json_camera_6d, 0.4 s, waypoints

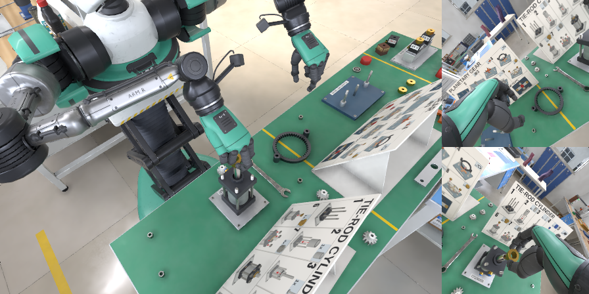R 34 23 607, 6 59 80, 65 58 -48, 22, tips 15 26 124, 24 62 126, 6 64 125, -10 43 56, -22 41 51. L 233 -182 768, 8 60 79, -58 -62 53, 22, tips 15 -21 124, 15 -72 125, 7 -44 74, -10 -40 66, -21 -39 60. Base. Camera 733, -8 -60 -80
{"right": {"position": [0.034, 0.023, 0.607], "rotation": [0.755, -0.553, 0.353, 0.653, 0.584, -0.482], "gripper": 0.022, "thumb": [0.015, 0.026, 0.124], "index": [0.024, 0.062, 0.126], "middle": [0.006, 0.064, 0.125], "ring": [-0.010, 0.043, 0.056], "little": [-0.022, 0.041, 0.051]}, "left": {"position": [0.233, -0.182, 0.768], "rotation": [-0.812, 0.502, -0.300, -0.579, -0.619, 0.531], "gripper": 0.022, "thumb": [0.015, -0.021, 0.124], "index": [0.015, -0.072, 0.125], "middle": [0.007, -0.044, 0.074], "ring": [-0.010, -0.040, 0.066], "little": [-0.021, -0.039, 0.060]}, "base": [0.000, 0.000, 0.000]}

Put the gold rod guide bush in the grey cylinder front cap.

{"right": {"position": [0.040, 0.035, 0.623], "rotation": [0.754, -0.553, 0.354, 0.654, 0.584, -0.481], "gripper": 0.007, "thumb": [0.016, 0.041, 0.120], "index": [0.022, 0.052, 0.123], "middle": [0.006, 0.058, 0.122], "ring": [-0.011, 0.043, 0.056], "little": [-0.022, 0.041, 0.051]}, "left": {"position": [0.233, -0.182, 0.768], "rotation": [-0.812, 0.501, -0.300, -0.579, -0.619, 0.531], "gripper": 0.022, "thumb": [0.015, -0.021, 0.125], "index": [0.015, -0.072, 0.125], "middle": [0.007, -0.044, 0.074], "ring": [-0.010, -0.040, 0.066], "little": [-0.021, -0.039, 0.060]}, "base": [0.000, 0.000, 0.000]}
